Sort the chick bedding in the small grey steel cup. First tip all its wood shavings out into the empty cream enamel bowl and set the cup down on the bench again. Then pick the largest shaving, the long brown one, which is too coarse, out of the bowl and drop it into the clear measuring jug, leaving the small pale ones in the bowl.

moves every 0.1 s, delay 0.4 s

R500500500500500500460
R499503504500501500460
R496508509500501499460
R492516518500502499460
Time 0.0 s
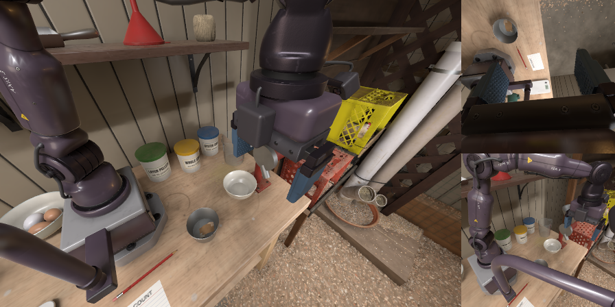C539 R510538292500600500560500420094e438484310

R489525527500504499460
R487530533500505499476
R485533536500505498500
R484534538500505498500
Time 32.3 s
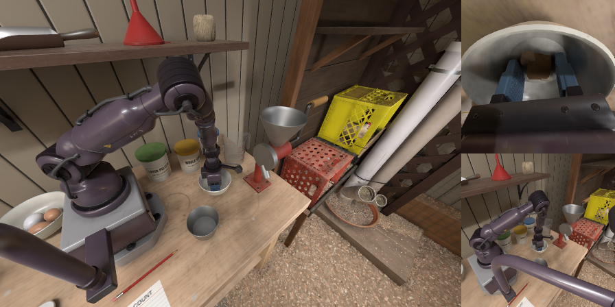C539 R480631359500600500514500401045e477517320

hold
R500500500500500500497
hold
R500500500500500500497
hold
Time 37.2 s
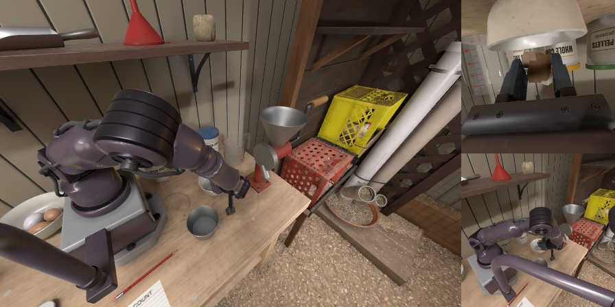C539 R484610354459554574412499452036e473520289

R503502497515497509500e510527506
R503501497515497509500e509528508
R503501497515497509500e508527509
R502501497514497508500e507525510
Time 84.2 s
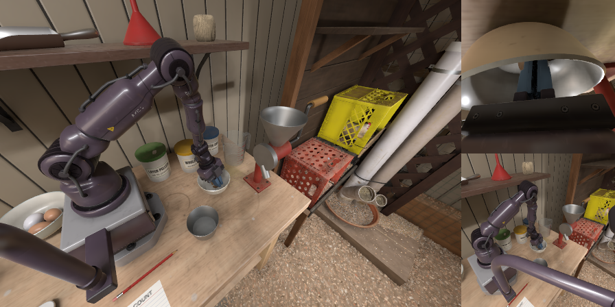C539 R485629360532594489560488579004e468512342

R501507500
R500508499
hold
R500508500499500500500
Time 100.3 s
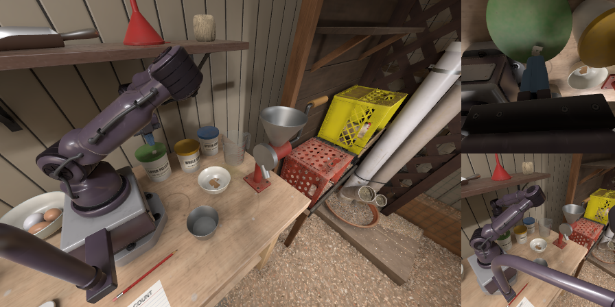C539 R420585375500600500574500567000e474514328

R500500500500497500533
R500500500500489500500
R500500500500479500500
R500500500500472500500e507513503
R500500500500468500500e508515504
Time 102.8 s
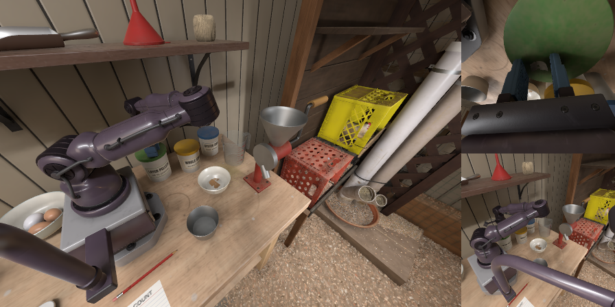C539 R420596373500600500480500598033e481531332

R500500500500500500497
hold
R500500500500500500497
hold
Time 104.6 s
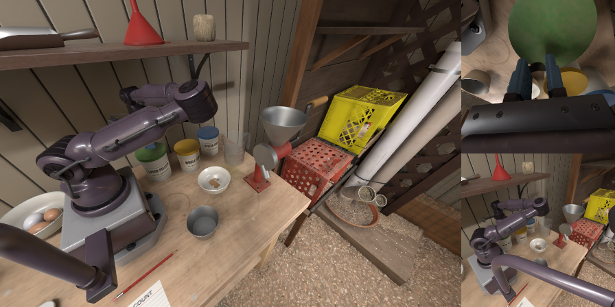C539 R420587374500600500480500598022e480527329

R500501500
R502502500500505500500
R506505499500513500500e498491492
R512508498500521500500e495482485
R517510498500530500500e491476480
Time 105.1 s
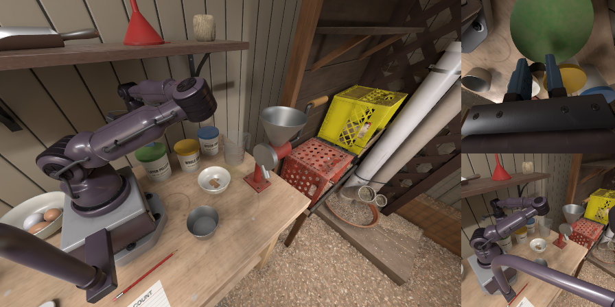C539 R420585374500600500480500598022e480526329

R522511498500538500500e487471478
R527512497500544500500e482467478
R532512495500548500500e478465480
R538511494500552500500e474465483
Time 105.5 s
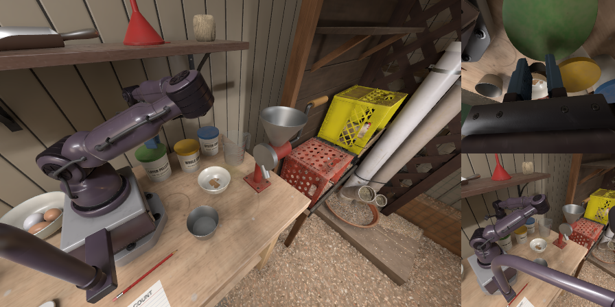C539 R424587373500600500503500600022e479522325

R545510492500557500500e471467487
R551507489500561499500e471471490
R554504485499561499500e475477493
R555500482500557500500e480484494
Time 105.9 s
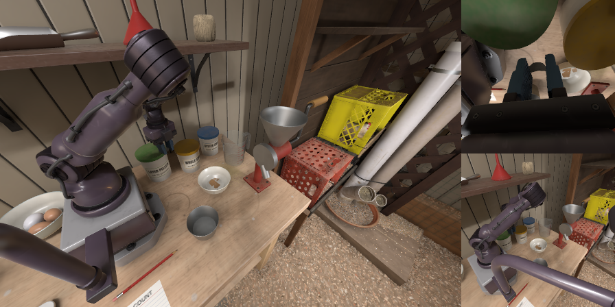C539 R436593372499600500566501575022e471509316

R552497480500551500500e485489493
R546495480500543499500e489493494
R535494482500533499500e493495495
R521496488500520500500e496497497
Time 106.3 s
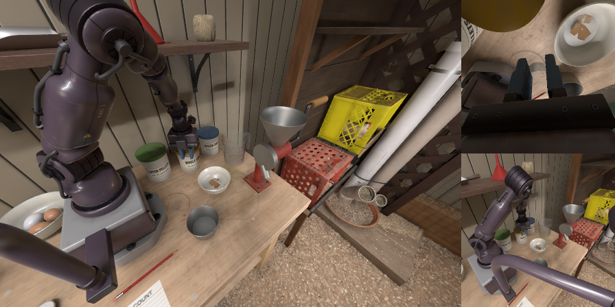C539 R459595366500600500600500495022e460497311

R509498495499508500500
hold
hold
hold
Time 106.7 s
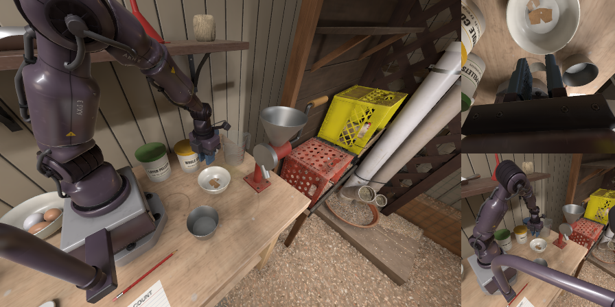C539 R477593358500600501580500440022e455493308

R499508499
R498518498
R497531498
R497541497
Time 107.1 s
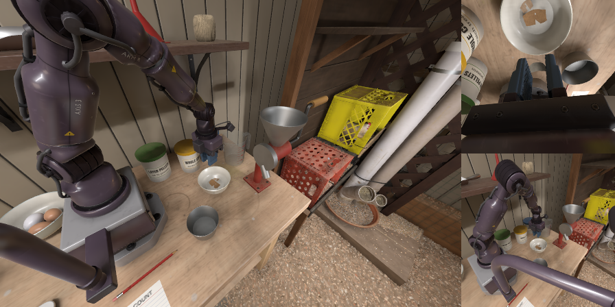C539 R478593357500600500577500437022e454493308

R497546497e526523517
R497546497e525525518
R497538498
R498529498
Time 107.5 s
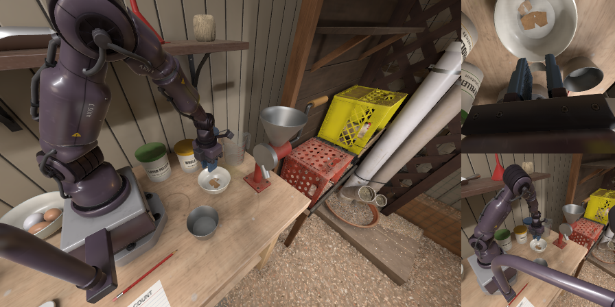C539 R477603356500600500578500437022e458496311

R500523499
R501518500500500500506
R500510500
hold
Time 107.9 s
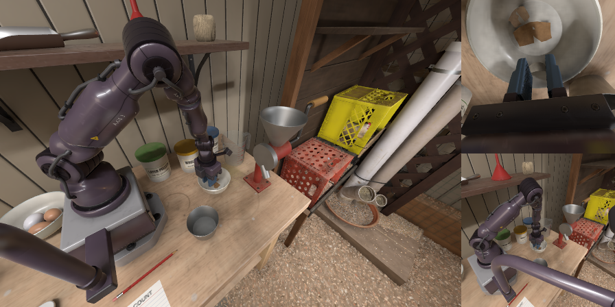C539 R476621355500600500578500437022e469506319

R500500500
hold
hold
hold
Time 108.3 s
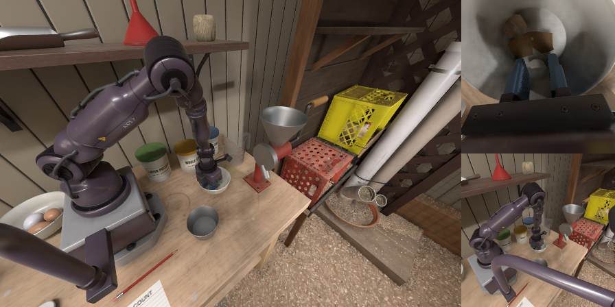C539 R476627355500600500578500437028e472511324

hold
R501495501
R503489503501500500529
R506484508
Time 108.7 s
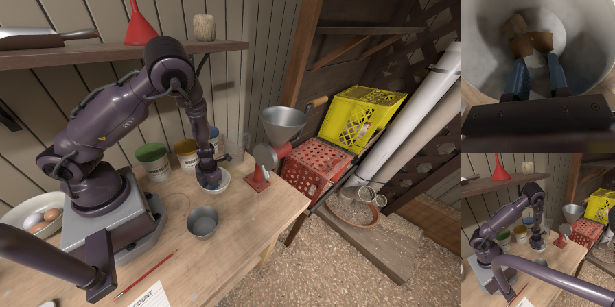C539 R476627355500600500578500437028e472511324

R508482511500500500500
R509485510
R507489508
R503494505
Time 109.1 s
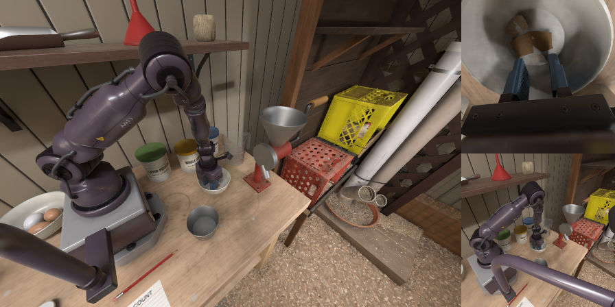C539 R477624356500600500578500437041e471510322

hold
hold
R500508500500499500500
R499515500
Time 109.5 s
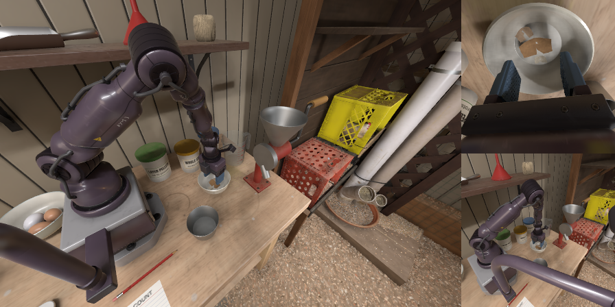C539 R480618360500600500578500437057e470507320

R499519500500499500500
R500519500e509514508
R500516500e508512506
R500512500
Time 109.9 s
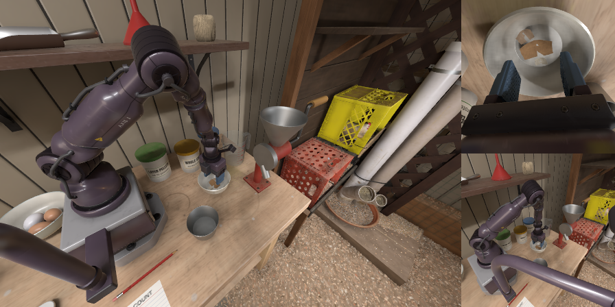C539 R480621360500600500578500438057e471508320

R500508500
R500504500
hold
hold
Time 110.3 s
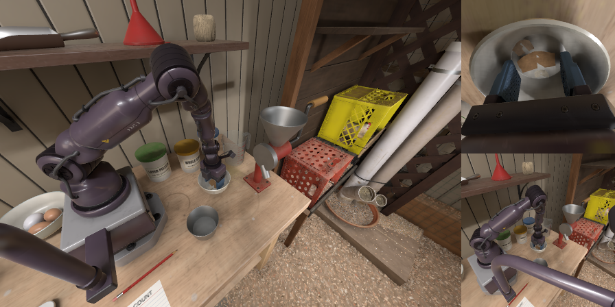C539 R480628361500600500579500438057e474513324

R500501500500500500497
hold
R501501500
R501502500
R501503500
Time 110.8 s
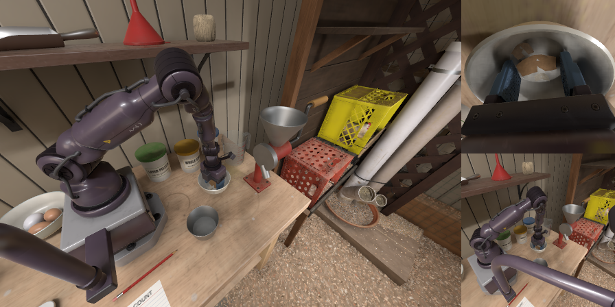C539 R480629360500600500579500438057e475515325

R501503500
hold
R501502499500500499497
hold
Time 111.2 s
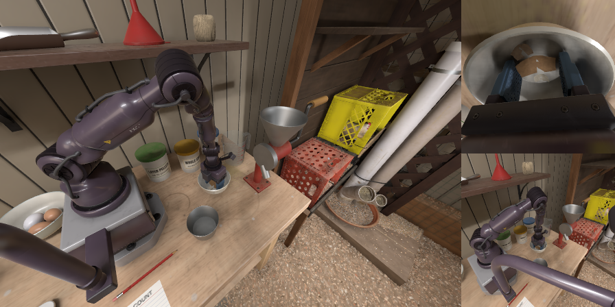C539 R480630360499600500579501438054e475515324

hold
R500501501499500500497
hold
hold
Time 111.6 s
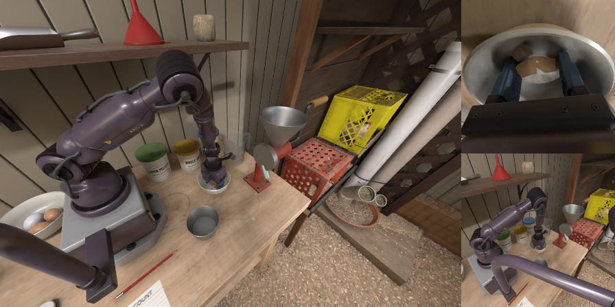C539 R480630360499600501579501439054e475515324

R500496500
R500489500
R499481500
R499473501
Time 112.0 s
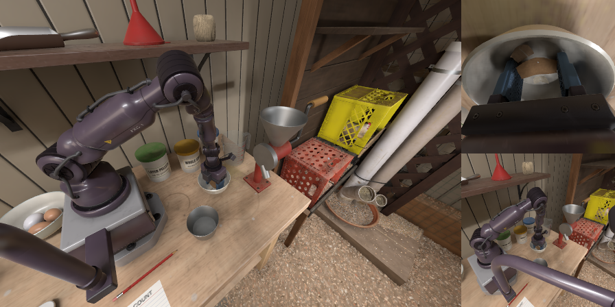C539 R480630360500600500579500438050e475516325

R499472500
R500477500
R500486500
hold
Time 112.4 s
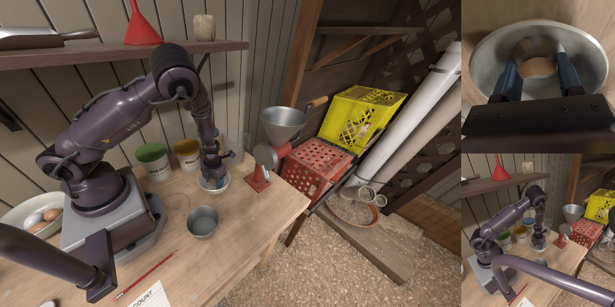C539 R480626360500600500579500438050e473512323

R500499500
hold
hold
R501492502
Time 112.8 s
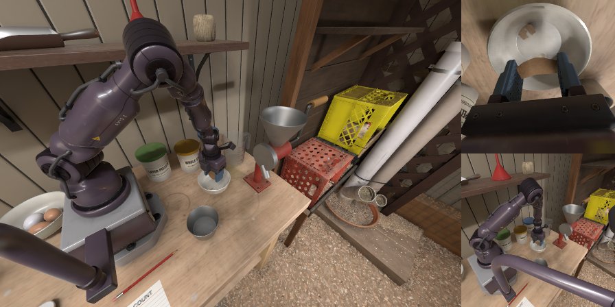C539 R480616360500600500579500438050e469506319

R502482504e494492491
R503469506e488487487
R505460509e484483487
R509458517e486486494
R513461526e493493502
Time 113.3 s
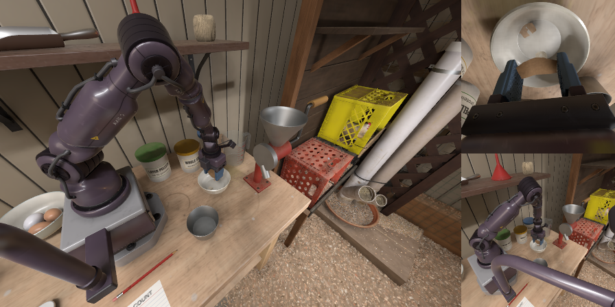C539 R480613361500600500579500438050e468505318

R518473537e505505513
R522486545e515516524
R523496548e519523530
R524501547e518526533
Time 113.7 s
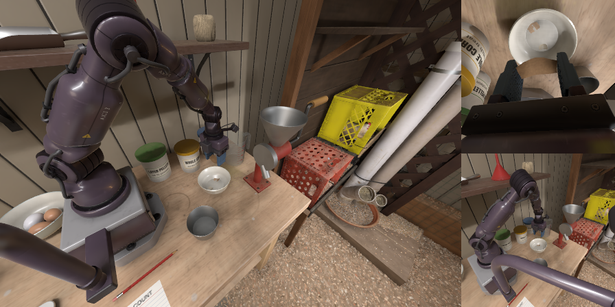C539 R483597367500600500579500438050e463499314

R523503545e515527534
R521503542501500499500e511526532
R517502532
R511502521
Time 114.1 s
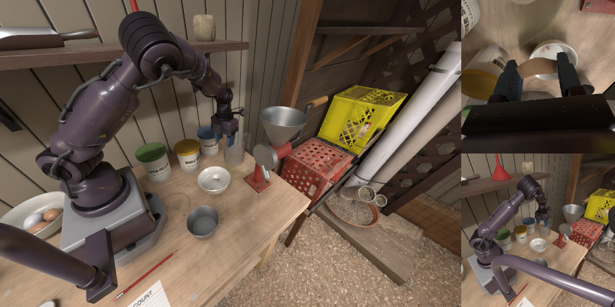C539 R493591386499600499579500438050e467505323

R506501511
hold
hold
hold
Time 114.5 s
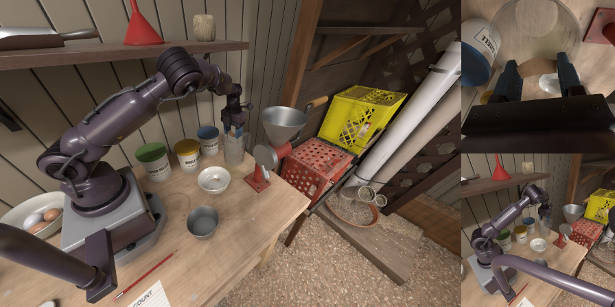C539 R501592401500600500579500438050e472515336

R500508500
R501516501
R501519501
R501517500500500500508
R500510500
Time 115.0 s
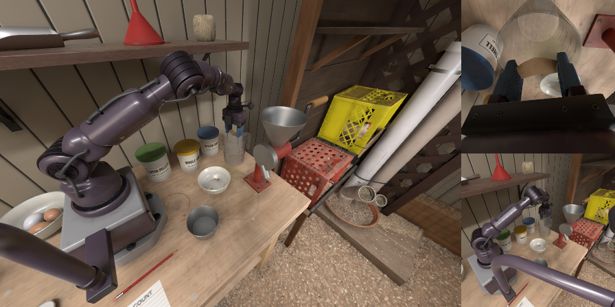C539 R502592403500600500579500438050e473517339

R500504500
hold
hold
hold
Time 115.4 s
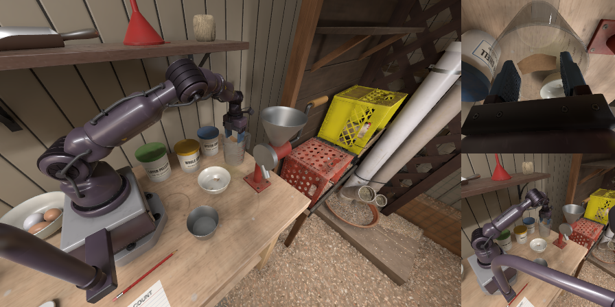C539 R502600403500600500579500438058e474521340

hold
hold
R500495500
R500489500
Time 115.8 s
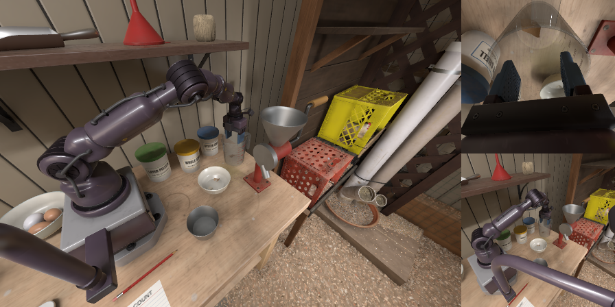C539 R502600403500600500579500438058e474521340

R500483500
R500480500
R500482500
R500487500
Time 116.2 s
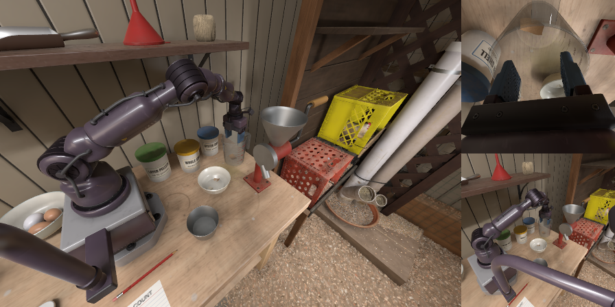C539 R502599403500600500579500438058e474521340

R500493500
hold
hold
hold
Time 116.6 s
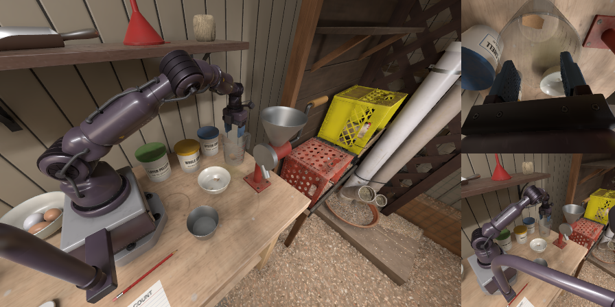C539 R502591403500600500579500438058e472517339

hold
hold
hold
hold
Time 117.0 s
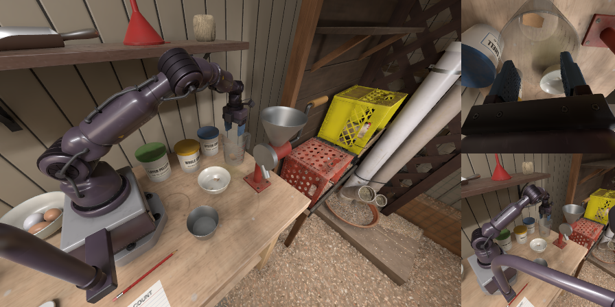C539 R502590403500600500579500438058e472516339

hold
hold
R495500493500498500460e501497492
R488500485500495500460e500491484
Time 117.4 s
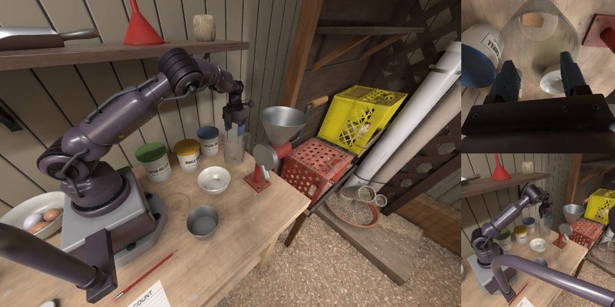C539 R502590403500600500579500438058e472516339

R479500476500491500460
R472501468500488500464
R467505462500486500500
R464510461500485500500
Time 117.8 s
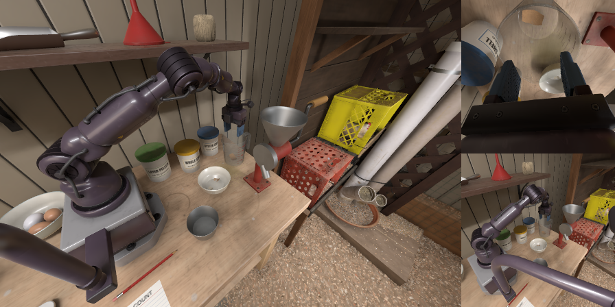C539 R500590401500600500580500440047e472516338

R464516463499485500500e490485476
R464521466499485501500
R464526468500486501500
R465528470500487500500
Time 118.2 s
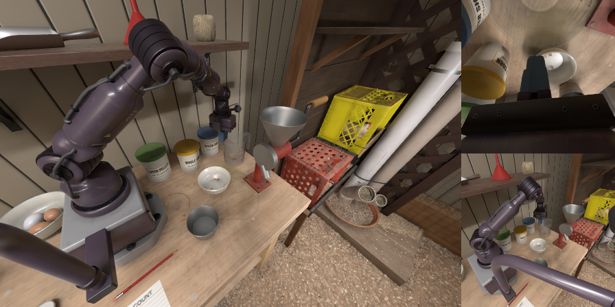C539 R488592387500600500590500456000e468506326

R467528472500488500500
R470526475500489501500e501501503
R477520480500491501500e502503504
R484513487499494500500e501502505
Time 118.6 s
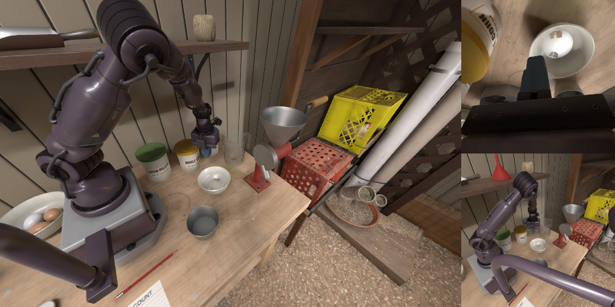C539 R472601373500600500597500476000e465501319

R492506494499497500500e501501504
R498502498
hold
hold
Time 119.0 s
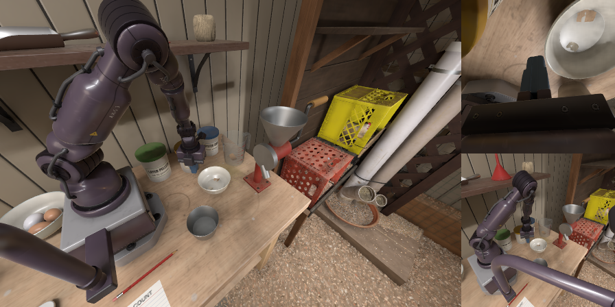C539 R460611363500600500600500491000e464501320

R500507500
R500515500
R500520500
R501521500
R503517500
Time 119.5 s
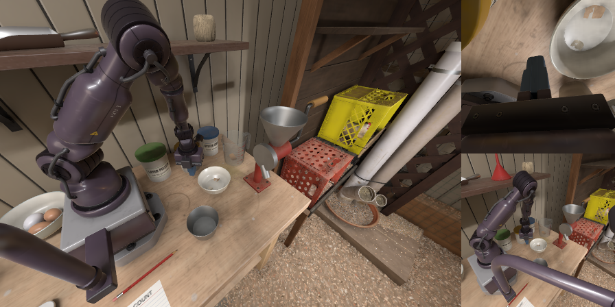C539 R459612362500600500600500493000e464501321

R506510500
R509504500
R512501499
R518500498
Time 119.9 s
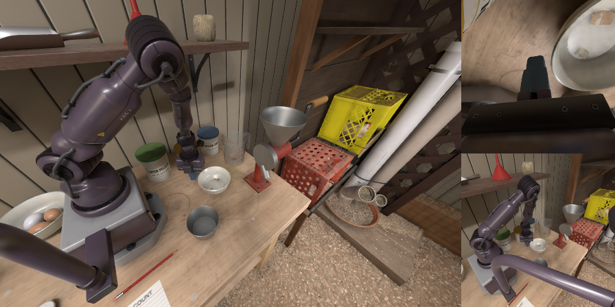C539 R459620362500600500600500493000e468506326

R522500498
R526500498
R527500498
R527500499
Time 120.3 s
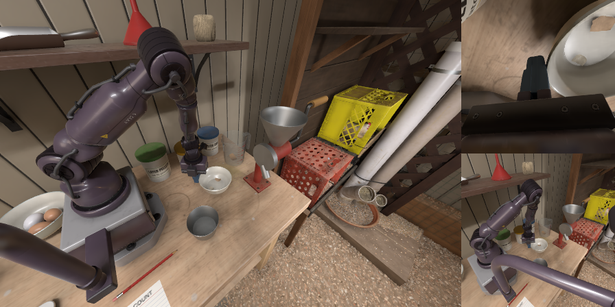C539 R463623362500600500600500493000e470509326

R525500499
R522499499
R518500498e504507490
R510500499e503505493
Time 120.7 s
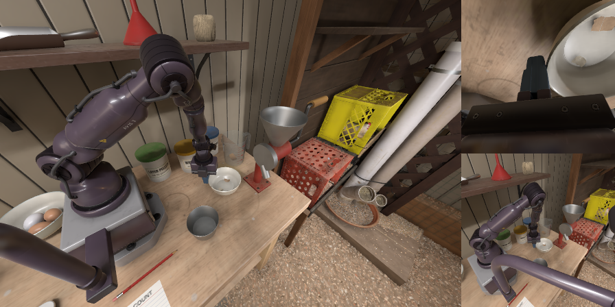C539 R473623361500600500600500493000e473511321

R504500500
hold
hold
hold
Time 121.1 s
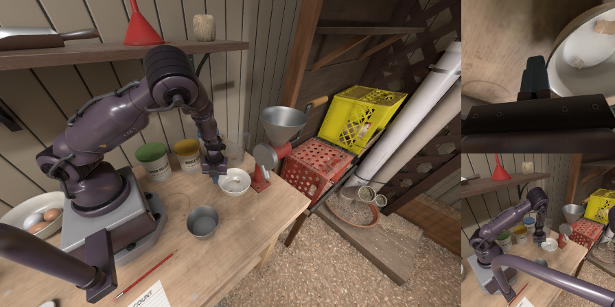C539 R483623360499600500600501493000e475514316

R494494500
R489485501500500500540
R487472501500500500540
R486462501500500500540
